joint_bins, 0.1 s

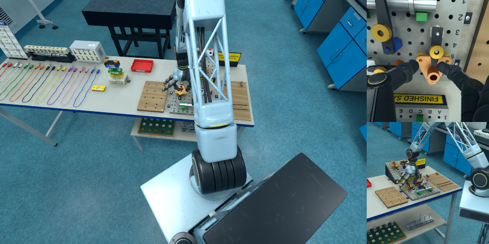R joints 23 40 -2 110 2 30 -76, 631 -254 83, 0 0 -100, 64 77 0, 34, tips 0 -29 176, 30 123 158, 0 28 178, -30 124 157. Torso joints 627. Camera -2 162 878, 44 -29 -85, -55 -83 0

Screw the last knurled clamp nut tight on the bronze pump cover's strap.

127 126 128 133 128 125 129 53 128 129 128 128 128 128 128 129 128 128 128 128 128
